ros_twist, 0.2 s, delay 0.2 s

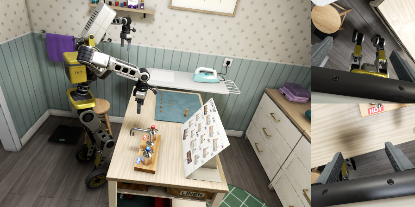R 163 -520 209, 0 0 -100, -64 -76 0, 80. L 378 143 343, 0 0 -100, 0 -100 0, 110. Base. Camera -341 -1342 852, 51 68 -53, 84 -54 11

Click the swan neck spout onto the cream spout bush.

finished: true
